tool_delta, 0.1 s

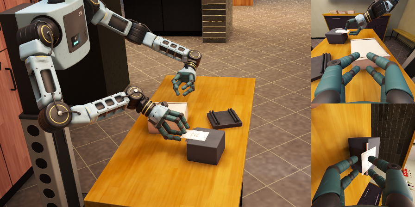R 41 711 1209, 78 53 -33, 49 -85 -21, 21, tips 18 -19 131, 19 18 131, -19 19 131, -19 -19 131. L 57 689 1532, -34 31 -89, -93 0 36, 14, tips 18 15 131, 19 -15 131, -19 -15 131, -19 15 131. Base. Camera 791, -3 44 90, 100 8 0

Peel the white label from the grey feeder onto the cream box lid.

R501508512500500500501t500501500i500500500m500500500r500500500 L500500500500500500501t500500500i500499500m500500500r500500500 B500500500
